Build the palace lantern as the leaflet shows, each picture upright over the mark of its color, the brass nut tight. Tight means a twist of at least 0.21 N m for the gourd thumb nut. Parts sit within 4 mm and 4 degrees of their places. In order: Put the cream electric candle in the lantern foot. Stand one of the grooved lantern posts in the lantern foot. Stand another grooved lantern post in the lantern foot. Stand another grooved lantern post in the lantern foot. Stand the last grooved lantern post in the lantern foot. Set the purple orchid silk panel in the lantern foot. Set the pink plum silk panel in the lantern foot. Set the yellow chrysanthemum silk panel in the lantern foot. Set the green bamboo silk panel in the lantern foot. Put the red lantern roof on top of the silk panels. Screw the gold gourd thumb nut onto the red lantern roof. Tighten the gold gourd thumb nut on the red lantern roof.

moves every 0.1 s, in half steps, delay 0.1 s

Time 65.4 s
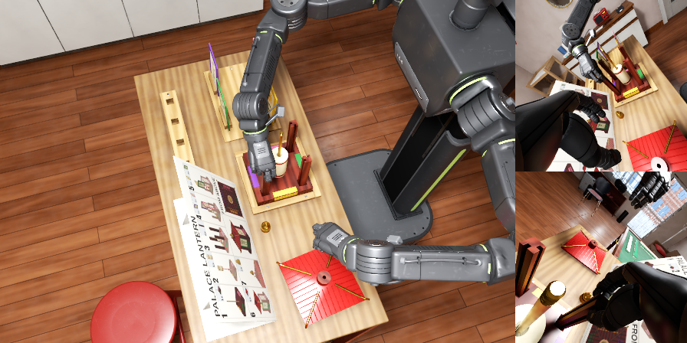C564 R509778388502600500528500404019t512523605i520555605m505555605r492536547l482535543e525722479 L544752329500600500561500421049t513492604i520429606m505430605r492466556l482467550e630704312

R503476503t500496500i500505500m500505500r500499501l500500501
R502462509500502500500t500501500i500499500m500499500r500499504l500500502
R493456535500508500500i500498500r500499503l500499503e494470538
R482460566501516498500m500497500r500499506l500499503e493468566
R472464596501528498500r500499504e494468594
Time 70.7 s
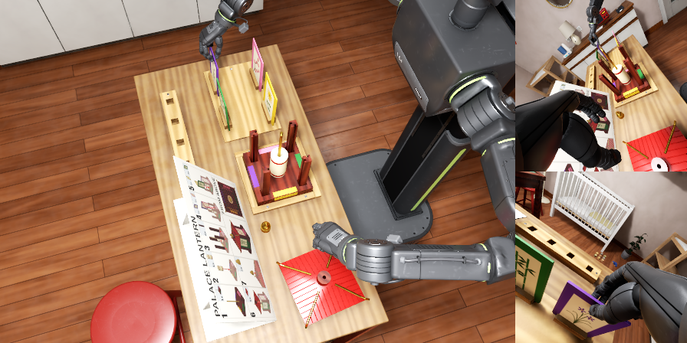C564 R470785491505599484404500472003t513532605i520546606m505547605r492534556l482533550e547715546 L544752329500600500561500421049t513492604i520429606m505430605r492466556l482467550e630704312

Rt500505498i499497498m500499499
Rt501511496i499495498m499498498r500500498l500500498
Rt501513495i499497498m499498498
Ri499497498r500500497l501500498
Rt501511496i499497498l501500498
Ri499497498r500500498
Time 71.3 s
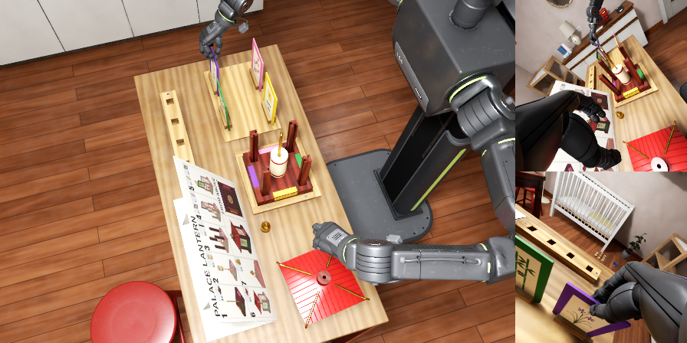C564 R470785491505599484404500472000t512532605i520544606m505545605r492534553l483533548e547715546 L544752329500600500561500421049t513492604i520429606m505430605r492466556l482467550e630704312

hold
Ri499497498r500500498l500500498
R502496501
R502484501
R504466499i500497498r500500498l500501498
R519446493
R534428480
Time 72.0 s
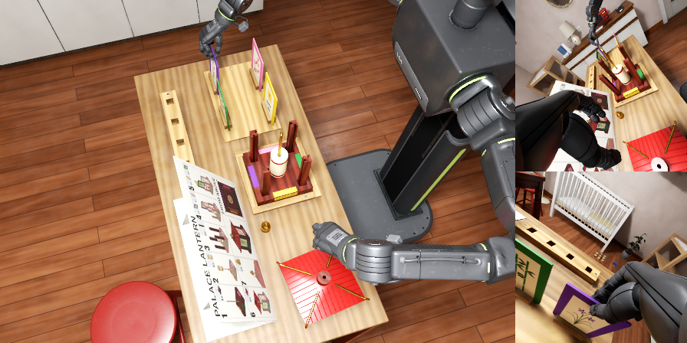C564 R470783491505599484404500472000t512532605i519544606m505545605r492534550l482533545e548714547 L544752329500600500561500421049t513492604i520429606m505430605r492466556l482467550e630704312

R550418462i499497498r499501499l500501499
R558412445
R560410431500502500500
R558412422
R554416415498500501500t503511497m500496498r500501499e482472483
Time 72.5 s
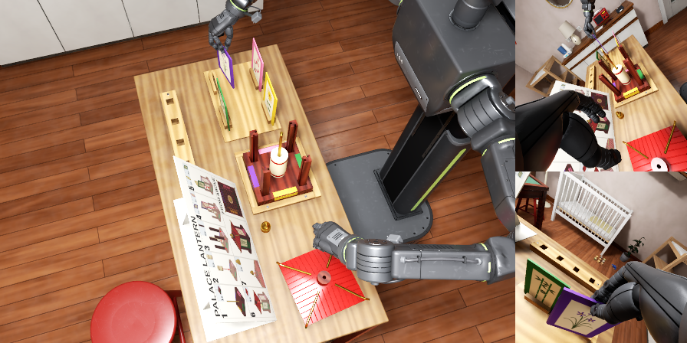C564 R480765482504599484404500473000t511532605i519543606m505546605r491534548l482535543e552710550 L544752329500600500561500421049t513492604i520429606m505430605r492466556l482467550e630704312

R551420410e472464472
R548424405
R545428402500500500500
R542434397499500502500
R539440394
